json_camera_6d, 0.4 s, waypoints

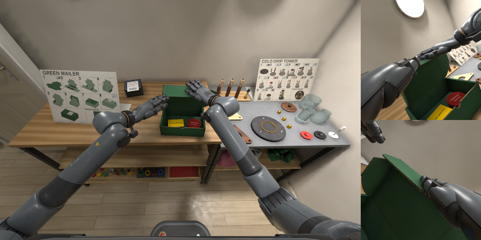R 79 -99 717, -25 21 95, -38 -92 10, 29, tips 59 103 74, 33 143 96, 6 153 101, -22 144 97. L -96 -6 616, 47 36 80, -39 90 -18, 29, tips 58 -103 74, 33 -142 97, 6 -154 100, -22 -144 97. Base. Head 0 49. Camera 1435, 0 -66 -75
{"right": {"position": [0.079, -0.099, 0.717], "rotation": [-0.890, 0.338, -0.307, -0.384, -0.918, 0.102], "gripper": 0.029, "thumb": [0.059, 0.103, 0.074], "index": [0.033, 0.143, 0.096], "middle": [0.006, 0.153, 0.101], "ring": [-0.022, 0.144, 0.097]}, "left": {"position": [-0.096, -0.006, 0.616], "rotation": [0.794, 0.223, -0.566, -0.385, 0.904, -0.184], "gripper": 0.029, "thumb": [0.058, -0.103, 0.074], "index": [0.033, -0.142, 0.097], "middle": [0.006, -0.154, 0.100], "ring": [-0.022, -0.144, 0.097]}, "base": [0.000, 0.000, 0.000], "head": [0.001, 0.850]}

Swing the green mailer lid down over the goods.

{"right": {"position": [0.080, -0.093, 0.726], "rotation": [-0.891, 0.341, -0.301, -0.393, -0.910, 0.133], "gripper": 0.025, "thumb": [0.058, 0.103, 0.074], "index": [0.032, 0.136, 0.103], "middle": [0.006, 0.153, 0.102], "ring": [-0.022, 0.144, 0.097]}, "left": {"position": [-0.079, -0.081, 0.661], "rotation": [0.836, 0.374, -0.401, -0.453, 0.884, -0.119], "gripper": 0.028, "thumb": [0.058, -0.103, 0.074], "index": [0.034, -0.143, 0.096], "middle": [0.006, -0.156, 0.098], "ring": [-0.022, -0.144, 0.097]}, "base": [0.000, 0.000, 0.000], "head": [0.001, 0.849]}
